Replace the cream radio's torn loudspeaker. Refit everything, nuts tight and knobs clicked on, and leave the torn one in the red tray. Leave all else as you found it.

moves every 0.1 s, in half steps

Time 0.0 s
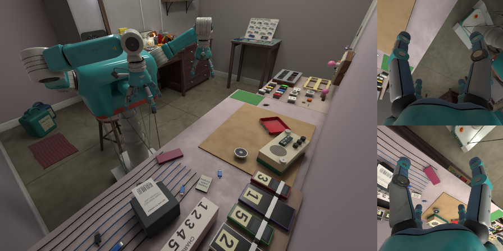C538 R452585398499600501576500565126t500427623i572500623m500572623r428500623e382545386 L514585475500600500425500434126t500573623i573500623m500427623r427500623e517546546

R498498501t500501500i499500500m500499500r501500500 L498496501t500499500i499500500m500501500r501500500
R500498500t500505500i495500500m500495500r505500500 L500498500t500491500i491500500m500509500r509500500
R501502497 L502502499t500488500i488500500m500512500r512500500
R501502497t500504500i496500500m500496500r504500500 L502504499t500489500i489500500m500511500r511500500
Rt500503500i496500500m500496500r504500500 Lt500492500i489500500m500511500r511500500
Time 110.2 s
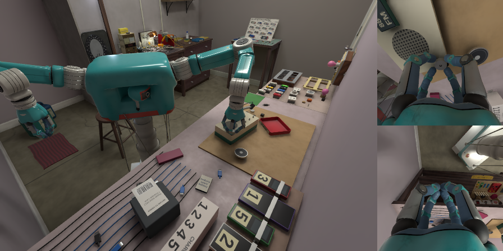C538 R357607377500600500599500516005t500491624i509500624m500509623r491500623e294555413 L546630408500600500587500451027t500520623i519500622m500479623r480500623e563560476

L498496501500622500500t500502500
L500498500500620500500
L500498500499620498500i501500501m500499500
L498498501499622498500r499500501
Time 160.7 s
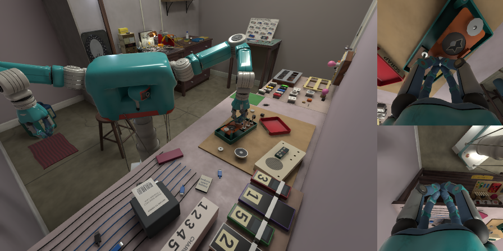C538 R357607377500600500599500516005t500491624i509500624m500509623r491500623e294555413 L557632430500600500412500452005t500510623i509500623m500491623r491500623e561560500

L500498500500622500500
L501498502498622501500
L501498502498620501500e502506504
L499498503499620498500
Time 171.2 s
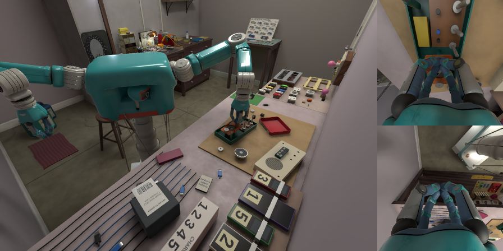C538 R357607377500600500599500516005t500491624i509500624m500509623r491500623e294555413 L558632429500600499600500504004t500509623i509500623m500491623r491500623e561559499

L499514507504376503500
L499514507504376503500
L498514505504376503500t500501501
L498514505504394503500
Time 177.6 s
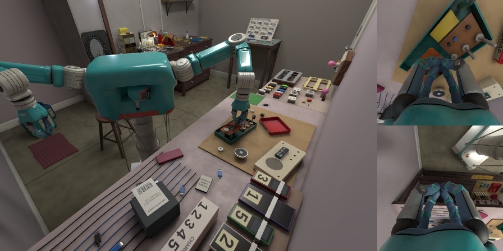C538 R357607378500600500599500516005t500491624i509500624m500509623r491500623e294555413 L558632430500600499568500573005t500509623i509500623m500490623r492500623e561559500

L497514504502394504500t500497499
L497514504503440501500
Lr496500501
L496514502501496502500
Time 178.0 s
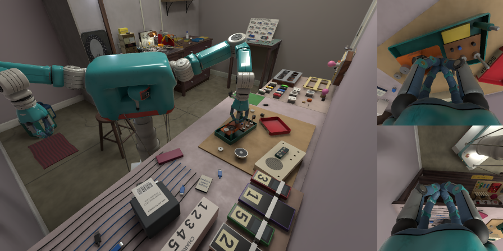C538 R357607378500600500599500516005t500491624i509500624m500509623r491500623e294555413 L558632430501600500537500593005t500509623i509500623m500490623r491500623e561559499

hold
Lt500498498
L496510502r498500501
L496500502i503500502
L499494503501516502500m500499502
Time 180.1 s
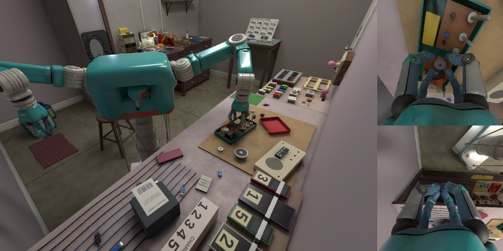C538 R357607377500600500599500516005t500491624i509500624m500509623r491500623e294555413 L557634430499600500598501518033t500523623i523500623m500477623r477500623e561560499

L500506500500504500500
L500502500
hold
hold
Lt500498500i498500500m500503500r502500500
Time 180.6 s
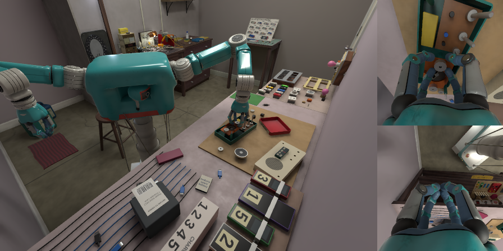C538 R357607377500600500599500516005t500491624i509500624m500509623r491500623e294555413 L557635430499600500599501516032t500523623i523500623m500477623r477500623e561560499

Lt500495500i495500500m500506500r505500500
hold
Lt500495500i495500500m500506500r505500500
Lt500495500i495500500m500505500r505500500
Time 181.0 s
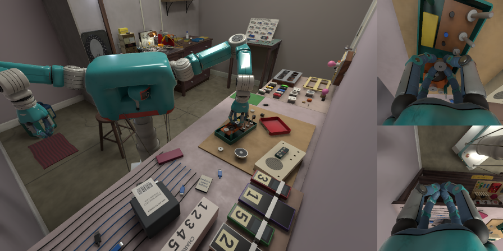C538 R357607377500600500599500516005t500491624i509500624m500509623r491500623e294555413 L557635430499600500599501516021t500517623i518500623m500482624r481500623e561560499

Lt500499500i498500500m500503499r502500500
Lt500495497i491500495m500511494r510500495
Lt500490494i485500491m500518490r517500490
Lt500487492i482500489m500521488r520500488
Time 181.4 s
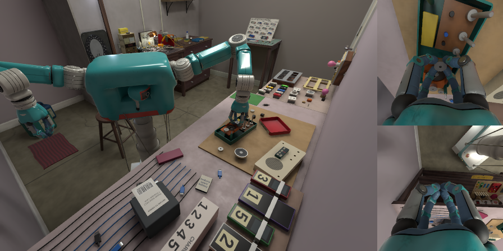C538 R357607377500600500599500516005t500491624i509500624m500509623r491500623e294555413 L557635430499600500599501516018t500516622i515500622m500484623r483500623e561560499

L501498502500496500500t500488493i484500491m500520489
L501498502500488500500t500489494
L501498502500458500500r519500490
L501498502500422500500
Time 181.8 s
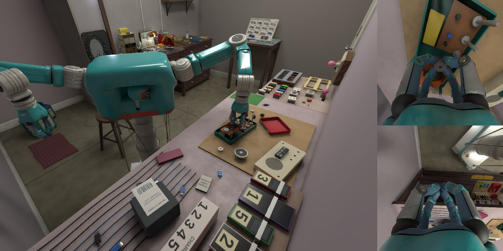C538 R357607377500600500599500516005t500491624i509500624m500509623r491500623e294555413 L557635430499600500593501538017t500515622i515500622m500484623r484500622e561560499

L499498503502404499500
L501498502502402499500t500487493i482500490m500522487r521500488
L501498502500430500500t500485491i479500487m500525484r524500485
L501498502500466500500t500484490i477500485m500527482r526500483
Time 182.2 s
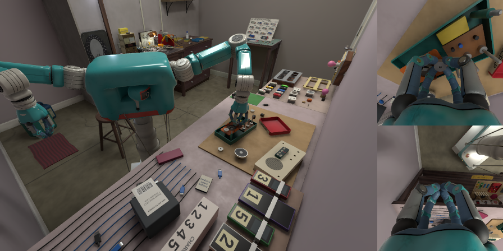C538 R357607377500600500599500516005t500491624i509500624m500509623r491500623e294555413 L557635430500600500556500583017t500515622i514500621m500484623r484500622e561560499

L501496502500488500500
hold
Li477500486
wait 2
L501492502
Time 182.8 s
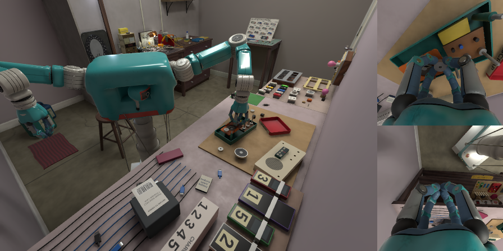C538 R357607377500600500599500516005t500491624i509500624m500509623r491500623e294555413 L557635430500600500554500584017t500515621i514500621m500484623r484500622e561560499

L501486502
L501486502t500485492i479500488m500525484r524500485
Li479500487m500526483r525500484
Lt500484491i477500486m500527482r526500483
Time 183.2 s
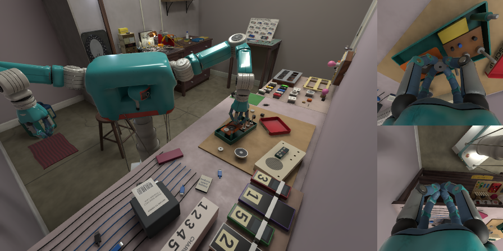C538 R357607377500600500599500516005t500491624i509500624m500509623r491500623e294555413 L557634430500600500554500584017t500515622i514500621m500484623r484500622e561560499

L501496502
hold
Lt500485491i479500487m500525484r524500485
Lt500489494i485500492m500519489r519500490
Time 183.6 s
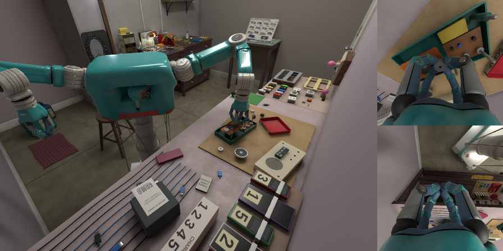C538 R357607377500600500599500516005t500491624i509500624m500509623r491500623e294555413 L558633430500600500554500584017t500515622i514500621m500485622r484500622e561559499

hold
hold
hold
L498488501
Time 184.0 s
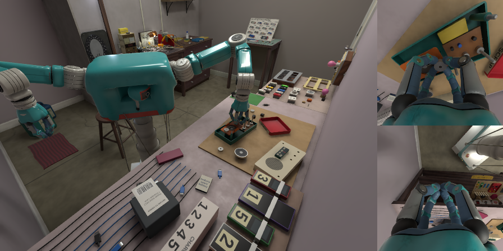C538 R357607377500600500599500516005t500491624i509500624m500509623r491500623e294555413 L558633430500600500554500584017t500515622i515500622m500484623r484500622e561559499

L498478501500502500500
L501466497500508500500
L503458492500518500500
L504466482500540500500
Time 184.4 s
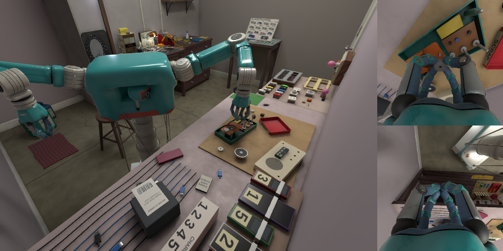C538 R357607377500600500599500516005t500491624i509500624m500509623r491500623e294555413 L558626429500600500562500578017t500515622i515500622m500484622r484500622e561559500

L505478470500564500500
L506490463500580500500
L506496459500588500500
L506498459499592498500t500488493i484500491m500521488r521500488
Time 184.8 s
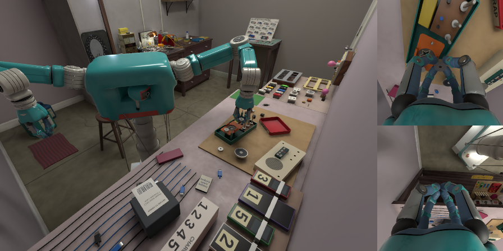C538 R357607377500600500599500516005t500491624i509500624m500509623r491500623e294555413 L559625420500600501596500529017t500515622i515500622m500484623r484500622e563561493

L507498458497592499500t500486492i481500490m500523486r523500486
L507498458498592501500t500484491i479500488m500525484r525500484
L506498459500594500500t500483490i478500486m500527482r527500482
L506500459499594498500e501502459
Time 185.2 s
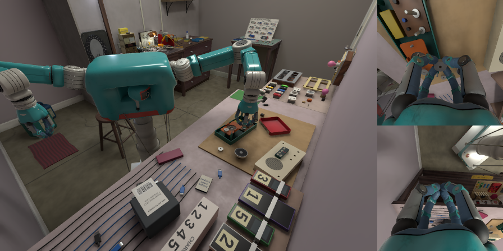C538 R357607377500600500599500516005t500491624i509500624m500509623r491500623e294555413 L560625411499600501592501461017t500515622i514500622m500485622r484500622e564563484

L507502458499592498500r526500483e501506459
L507510458497592499500e501510459
L506528461500592500500
L506540461497592499500
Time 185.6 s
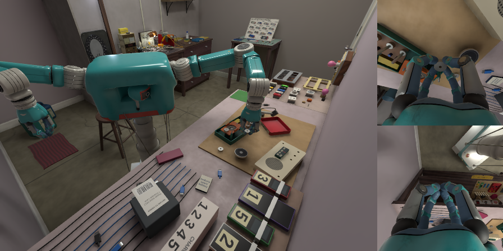C538 R357607377500600500599500516005t500491624i509500624m500509623r491500623e294555413 L562629402500600500547501412017t500515622i514500622m500485622r484500622e564565475

L506554463499586498500
L505562470499570498500
L502564478500550500500t500486492i481500490m499523486r523500486
L502554490498528501500t500489494i486500492m499519489r519500489
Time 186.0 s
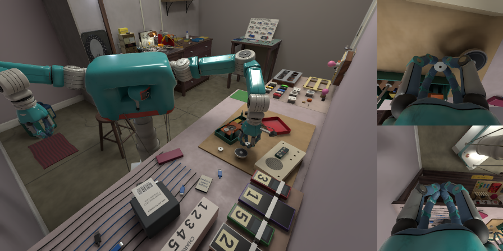C538 R357607377500600500599500516005t500491624i509500624m500509623r491500623e294555413 L563643396500600501502501400017t500515622i515500622m500485622r484500622e564571466

L499538498498512501500m499519489
L501520502m499519489
L501510502
Lt500487493i484500492m499520489r520500488
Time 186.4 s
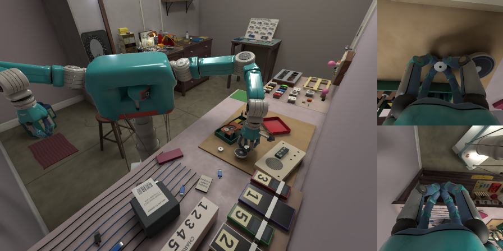C538 R357607378500600500599500516005t500491624i509500624m500509623r491500623e294555413 L563647396500600500499500400017t500515622i515500622m500485622r484500622e564574465

L500506500t500485492i481501490m499522487r523500486
Lt500484490i479501487m499525485r525500484
Lt500483490i477501486m500526484r526501483
Lt500487493i483500490m500520489r520500488
L500504500t500496498i494500498m500507497r507500497
Lt500501500i501500500m500499500r499500500
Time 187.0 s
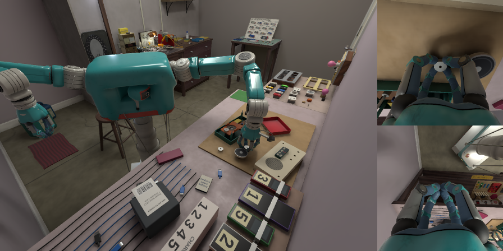C538 R357607378500600500599500516005t500491624i509500624m500509623r491500623e294555413 L563647396500600500499500400017t500516622i515500622m500484622r484500622e564574465

L500502500t500502500i502500500m500498500r498500500
L501500502t500503500i503500500m500497500r497500500
Lt500503500i504500500m500497500r497500500
L499498503t500503500m500497500r497500500
